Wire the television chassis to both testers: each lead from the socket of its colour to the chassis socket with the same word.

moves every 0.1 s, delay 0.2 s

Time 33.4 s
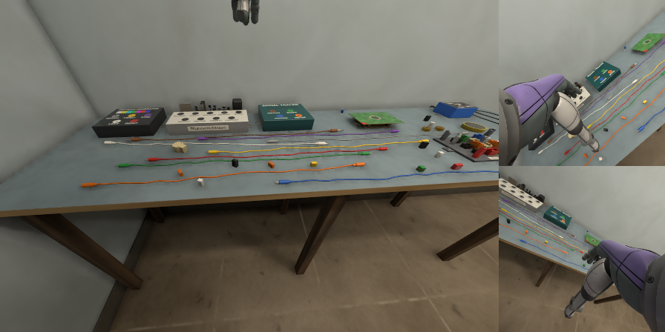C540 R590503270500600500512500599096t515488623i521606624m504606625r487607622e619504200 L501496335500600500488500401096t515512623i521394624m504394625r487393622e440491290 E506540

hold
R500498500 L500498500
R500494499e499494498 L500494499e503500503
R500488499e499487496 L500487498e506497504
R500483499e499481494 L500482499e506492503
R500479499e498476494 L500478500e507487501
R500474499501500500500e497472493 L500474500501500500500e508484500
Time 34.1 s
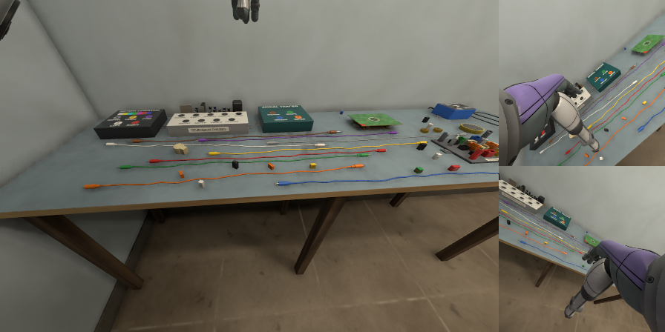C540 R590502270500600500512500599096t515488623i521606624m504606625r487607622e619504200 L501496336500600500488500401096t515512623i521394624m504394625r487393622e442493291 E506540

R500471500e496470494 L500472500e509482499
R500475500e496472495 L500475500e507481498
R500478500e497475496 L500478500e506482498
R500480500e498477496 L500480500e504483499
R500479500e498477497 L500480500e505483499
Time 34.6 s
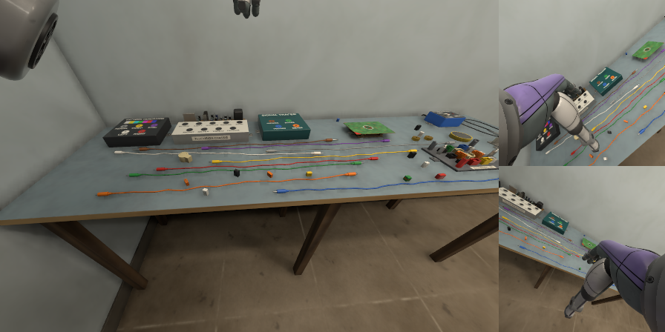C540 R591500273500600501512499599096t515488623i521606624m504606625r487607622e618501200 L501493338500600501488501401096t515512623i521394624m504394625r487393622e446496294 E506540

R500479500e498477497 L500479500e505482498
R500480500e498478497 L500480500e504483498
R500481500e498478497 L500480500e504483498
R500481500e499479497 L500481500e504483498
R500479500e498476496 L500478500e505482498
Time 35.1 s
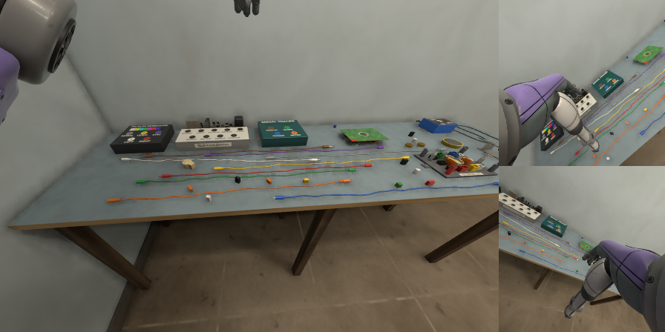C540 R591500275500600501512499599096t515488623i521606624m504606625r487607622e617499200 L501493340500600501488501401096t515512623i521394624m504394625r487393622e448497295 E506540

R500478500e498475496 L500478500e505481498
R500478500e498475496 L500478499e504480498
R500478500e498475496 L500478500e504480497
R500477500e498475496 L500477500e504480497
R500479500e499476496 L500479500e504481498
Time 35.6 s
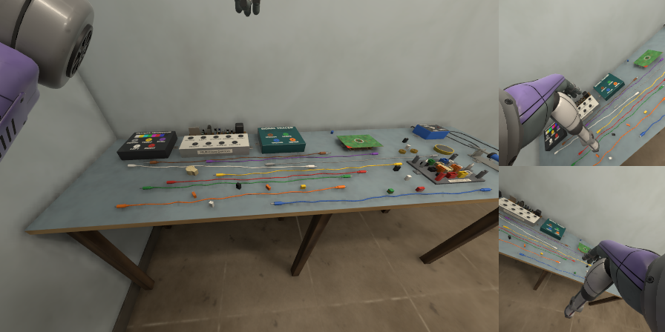C540 R591500278500600501512499599096t515488623i521606624m504606625r487607622e616497200 L502493343500600501488501401096t515512623i521394624m504394625r487393622e451498296 E506540

R500477500e498473495 L500477500e505480497
R500477500e498472495 L500478501e505480497
R500481501e499474495 L500482501e504483498
R500487502e500479495 L501488501e503488499
R500493502499500500500e500486497 L501494502499500500500
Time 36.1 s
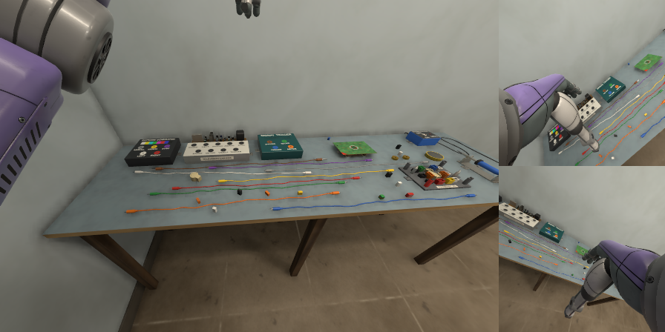C540 R592502282500600501512499599096t515488623i521606624m504606625r487607622e616498203 L502495347500600501488501401096t515512623i521394624m504394625r487393622e454502299 E506540

R500499502 L500501502
hold
L500499500
hold
R500499499
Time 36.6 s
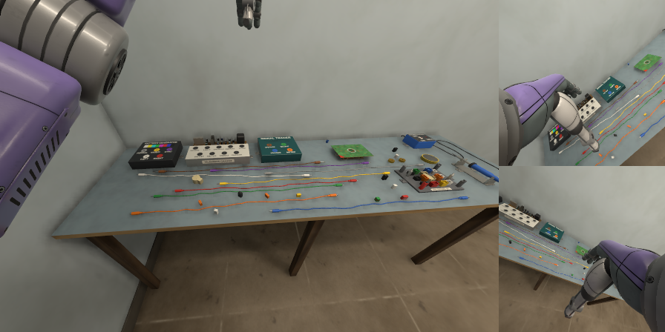C540 R592504284500600500512500599096t515488623i521606624m504606625r487607622e616497203 L503497349500600500488500401096t515512623i521394624m504394625r487393622e454503300 E506540

B501500501
B508503503
B518507507
B531512512
B541516517
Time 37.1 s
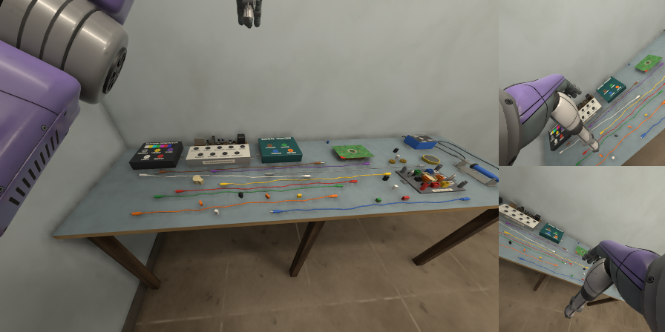C539 R592503284500600501512499599096t515488623i521606624m504606625r487607622e615497204 L503497349500600500488500401096t515512623i521394624m504394625r487393622e454503301 E506540

B550520521
L499500502 B557523523
B561525525
B563525526
B562525526
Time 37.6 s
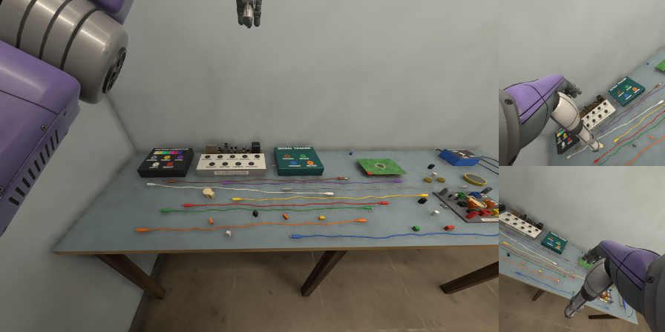C540 R592503284500600500512500599096t515488623i521606624m504606625r487607622e616497199 L503497349500600500488500401096t515512623i521394624m504394625r487393622e456503297 E506540

B560524525
B555523523
B548519520
B537515515
B527510511
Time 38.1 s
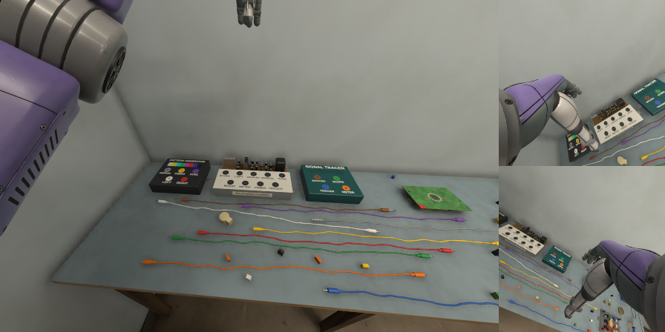C540 R592503284500600500512500599096t515488623i521606624m504606625r487607622e616497202 L503497349501600499488500401096t515512623i521394624m504394625r487393622e455503299 E506540

B515506506
hold
hold
hold
hold
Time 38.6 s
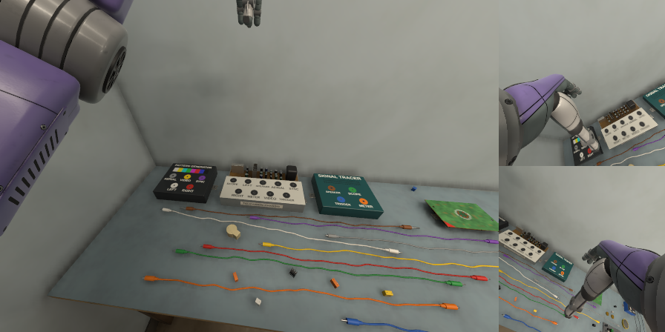C540 R592503284500600500512500599096t515488623i521606624m504606625r487607622e616497203 L503497349500600500488500401096t515512623i521394624m504394625r487393622e454503300 E506540

hold
hold
hold
hold
E497506
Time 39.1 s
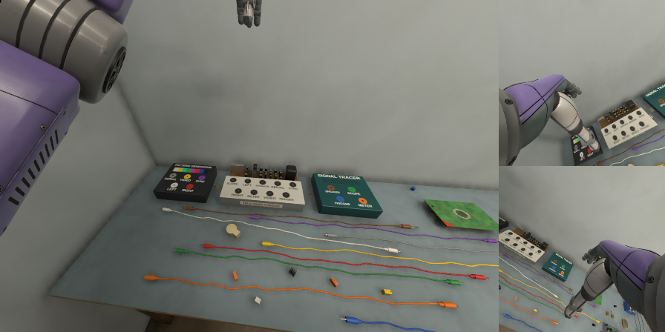C540 R592503284500600500512500599096t515488623i521606624m504606625r487607622e616497203 L503497349500600500488500401096t515512623i521394624m504394625r487393622e454503300 E506540

E489526
E480549
E474563
E478554
hold
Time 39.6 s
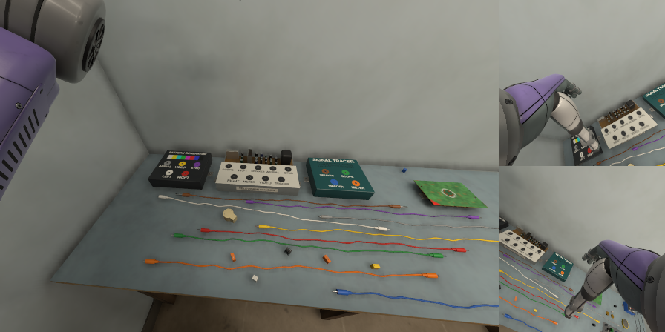C550 R587499292500600500505500600096t515488623i521606624m504606625r487607622e617493214 L493493351500600500496500400096t515512623i521394624m504394625r487393622e449499298 E502550

hold
hold
hold
hold
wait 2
Lm500502500
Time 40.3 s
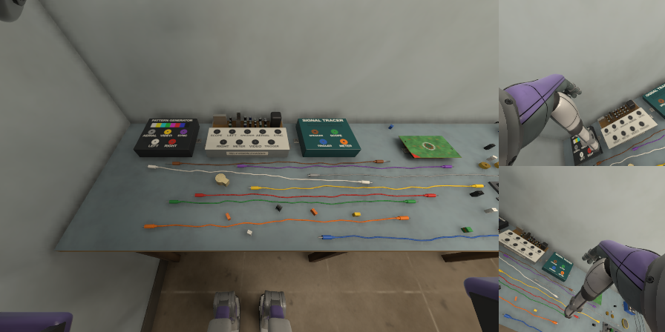C555 R585497296500600500501500600096t515488623i521606624m504606625r487607622e617491219 L489491352500600500499500400096t515512623i521394624m504394625r487393622e447497297 E500555

Li498500500m500519499r500511501
Li496500500m500544485r500542494
Li495500500m501556462r502564467
Lm502543456r503553448
Li498500500m502519467r503526454
Lr501503475
Lm501502493r500500491
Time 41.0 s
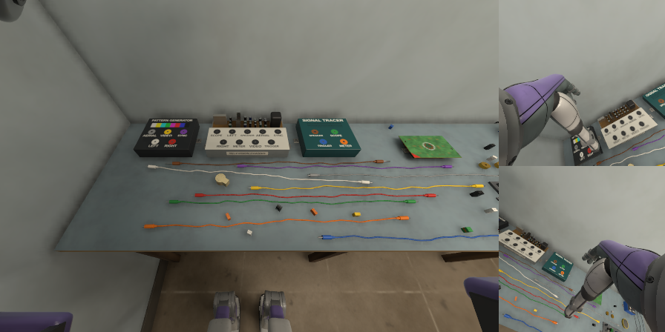C555 R585497296500600500501500600096t515488623i521606624m504606625r487607622e617491219 L489491352500600500499500400072t515512623i516396624m505454586r490460582e447497297 E500555

Lm500500496r500499496
L500501501m500500497r500500498
L497505503
L494512506500500501500
L489521510501500502500
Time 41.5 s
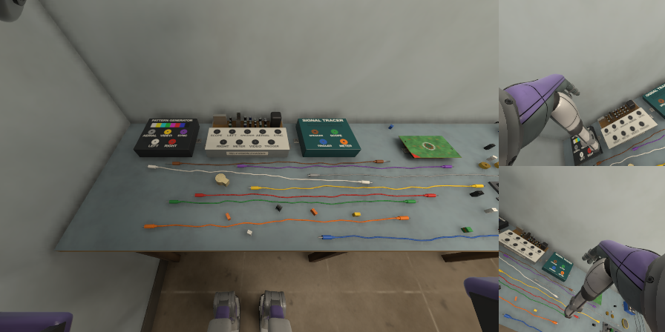C555 R585497296500600500501500600096t515488623i521606624m504606625r487607622e617491219 L489492352500600500499500400072t515512623i516395624m506456575r490460566e446498298 E500555

L485530513501501502500e486527508
L480538514501501503500e483535508
L477545514501501504500e479541506
L473552513502501505500e475547503
L470559511502501506500e472552499
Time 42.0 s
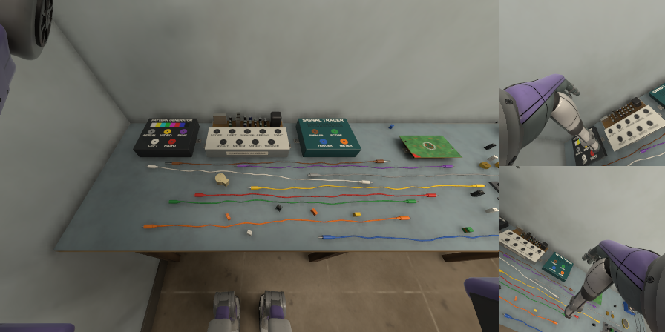C555 R585497296500600500501500600096t515488623i521606624m504606625r487607622e617490219 L482505357496600502498501400072t515512623i516395624m506456575r490460566e438511301 E500555

L467565506502501507500e471556495
L467566500502501508500e469557488
L466568494502501509500e468556482
L462573489501499509500e467555475
L459577484500496509500e466551469
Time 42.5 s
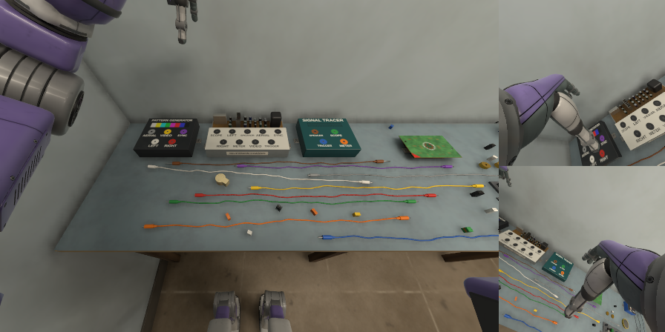C555 R585497296500600500501500600096t515488623i521606624m504606625r487607622e617491219 L466537361485599506496506400072t515512623i516395624m506456575r490460566e423540297 E500555

L460575479499494510500e467544464
L462573473498495511500e469538461
L466565468497497510500e471531460
L471557465497499509500e474524461
L476549465497500509500
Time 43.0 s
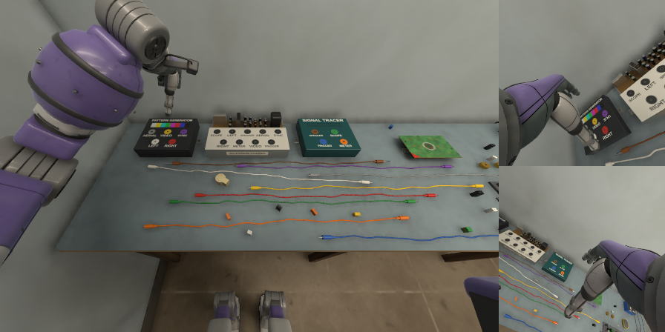C555 R585498296500600500501500600096t515488623i521606624m504606625r487607622e618491219 L443577349466594504501504400072t515512623i516395624m506456575r490460566e406562279 E500555

L481539468498501508500
L486530472498501506500
L489524476498501504500
L493516482498501503500
L495510489e496504490
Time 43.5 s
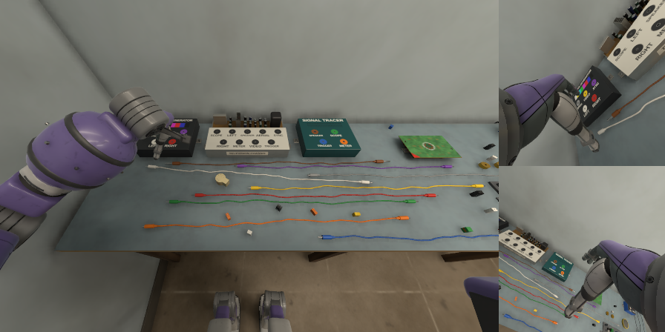C555 R585497296500600500501500600096t515488623i521606624m504606625r487607622e618491219 L433596333455589501500501400072t515512623i516395624m506456575r490460566e396567263 E500555

L498504495
hold
hold
hold
hold
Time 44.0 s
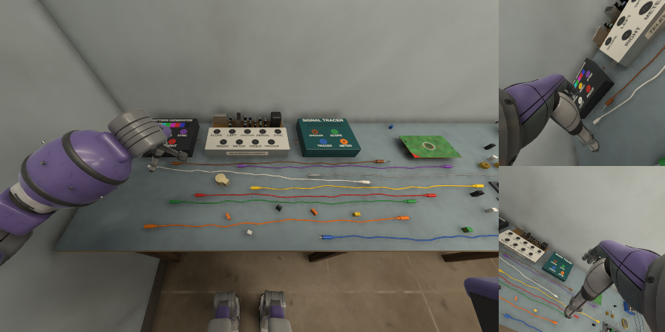C555 R585497296500600500501500600096t515488623i521606624m504606625r487607622e617491219 L432599330453588500499500400072t515512623i516395624m506456575r490460566e395568260 E500555

Ri498500500m500487500r500495501
Ri496500500m500461491r500472499
Ri495500500m501443468r501440477
Rm502452453r502440452
Ri498500500m502475459r504465451
Rr502491466
Rm501499492
